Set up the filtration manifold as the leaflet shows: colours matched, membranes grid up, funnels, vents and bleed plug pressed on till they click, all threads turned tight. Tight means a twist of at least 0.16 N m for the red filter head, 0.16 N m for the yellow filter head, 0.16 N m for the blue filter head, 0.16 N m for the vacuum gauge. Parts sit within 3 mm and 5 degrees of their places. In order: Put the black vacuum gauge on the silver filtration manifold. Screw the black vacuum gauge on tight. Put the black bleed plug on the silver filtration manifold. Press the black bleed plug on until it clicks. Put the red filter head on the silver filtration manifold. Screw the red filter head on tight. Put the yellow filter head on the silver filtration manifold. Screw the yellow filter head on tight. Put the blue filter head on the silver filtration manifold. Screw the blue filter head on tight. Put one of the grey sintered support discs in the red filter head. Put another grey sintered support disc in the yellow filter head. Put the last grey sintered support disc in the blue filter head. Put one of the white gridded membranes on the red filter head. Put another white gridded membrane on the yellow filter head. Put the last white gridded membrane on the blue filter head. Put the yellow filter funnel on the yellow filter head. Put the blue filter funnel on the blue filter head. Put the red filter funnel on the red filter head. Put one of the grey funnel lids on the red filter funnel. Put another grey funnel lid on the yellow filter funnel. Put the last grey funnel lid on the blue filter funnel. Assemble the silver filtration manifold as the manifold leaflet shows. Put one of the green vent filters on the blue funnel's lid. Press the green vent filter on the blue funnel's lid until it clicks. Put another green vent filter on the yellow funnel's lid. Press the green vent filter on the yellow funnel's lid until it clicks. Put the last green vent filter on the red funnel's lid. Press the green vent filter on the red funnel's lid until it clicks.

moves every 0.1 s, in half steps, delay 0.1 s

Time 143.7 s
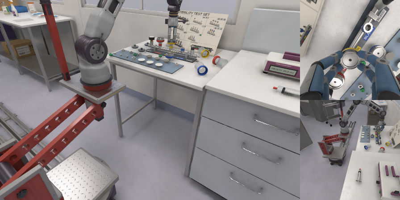C534 R540589577500600500471500404034t519476647i518526647m482526647r482475647e476489519

R500500500500554500500
R500500500500516500500
R500500500500502500500
hold
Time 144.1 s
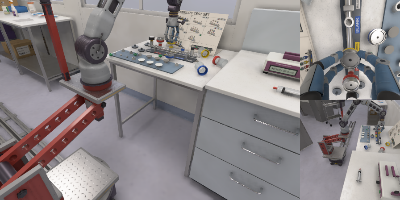C534 R541589577500600501440501420034t519476647i518526647m482526647r482475647e476489519

Rt500511497i500483495m500483495r500516495
Rt500504499i500494499m500494499r500505499
Rt500499500i500501500m500501500r500499500
hold
Rt500499500i500501500m500501500r500498500
Rt500499500i500501500m500501500
Rt500497500i500503500m500503500r500497500
Rt500492500i500507500m500507500r500494500
Rt499492499m500506499
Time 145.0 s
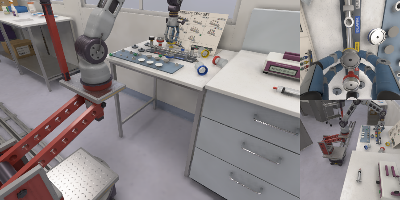C534 R541589577500600500440500420041t519473647i518529647m482529647r482472647e476489519

Rt499496499i500503499m500503499
Ri500500499r500499500
Rt500501500m500499500
R500500500500492500500i500499500
R498500500500450500500
